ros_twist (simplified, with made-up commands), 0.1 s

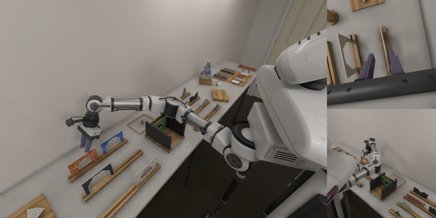R 911 69 156, 19 42 -89, 91 -42 -1, 32. Base. Camera 444 440 753, 19 -78 -60, -96 -26 3

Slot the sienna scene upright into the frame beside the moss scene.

twist: {linear: {x: 0.026, y: 0.030, z: -0.070}, angular: {x: 0.06, y: 0.04, z: 0.06}}
gripper: {position: 0.032}
cmd_vel: {linear: {x: 0.000, y: 0.000}, angular: {z: 0.00}}
